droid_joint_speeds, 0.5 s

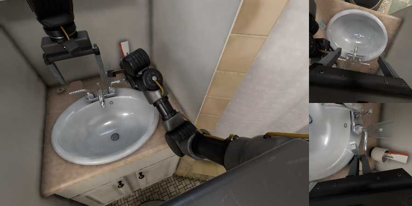R joints 36 -6 -13 96 -7 -96 98, 675 -118 141, 59 9 -81, 78 21 59, 10. L joints 120 1 -105 75 -84 32 162, 552 41 311, 0 0 -100, 0 100 0, 110. Torso joints 725. Head -22 50. Camera 122 -29 616, 60 -24 -77, -37 -93 0

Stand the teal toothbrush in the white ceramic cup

[0.38, -0.16, 0.39, -0.43, 0.26, 0.11, 0.12, 1.00, 0.00, 0.00, 0.00, 0.00, 0.00, 0.00, 0.00, 0.00, 0.000, 0.00, 0.00]
